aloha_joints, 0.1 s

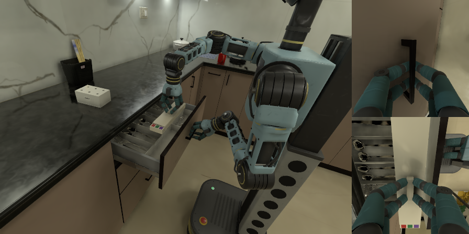R joints 97 5 -103 85 99 -79 -103, 434 52 884, -1 -1 -100, -100 -1 1, 7, tips 19 -12 129, 19 11 130, -19 11 130, -19 -13 130. L joints -9 8 -66 108 -50 -77 69, 333 -30 726, 76 0 -65, -65 0 -76, 0, tips 19 7 131, 19 -2 128, -19 -2 128, -19 7 131. Torso joints 647. Base. Camera 162 693 1283, 30 -79 -53, -91 -41 9
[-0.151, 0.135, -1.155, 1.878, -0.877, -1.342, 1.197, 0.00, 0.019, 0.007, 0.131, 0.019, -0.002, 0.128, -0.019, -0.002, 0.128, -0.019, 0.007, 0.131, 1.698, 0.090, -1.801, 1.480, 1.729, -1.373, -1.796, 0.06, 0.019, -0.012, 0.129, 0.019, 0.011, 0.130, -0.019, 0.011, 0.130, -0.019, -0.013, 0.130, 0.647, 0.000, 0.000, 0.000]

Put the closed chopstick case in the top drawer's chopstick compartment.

[-0.156, 0.136, -1.156, 1.898, -0.875, -1.354, 1.185, 0.00, 0.019, -0.017, 0.116, 0.019, 0.024, 0.109, -0.019, 0.024, 0.109, -0.019, -0.026, 0.107, 1.567, 0.015, -1.909, 1.386, 1.635, -1.231, -1.794, 0.00, 0.019, 0.010, 0.118, 0.019, -0.021, 0.108, -0.019, -0.023, 0.107, -0.019, 0.020, 0.109, 0.644, 0.000, 0.000, 0.000]
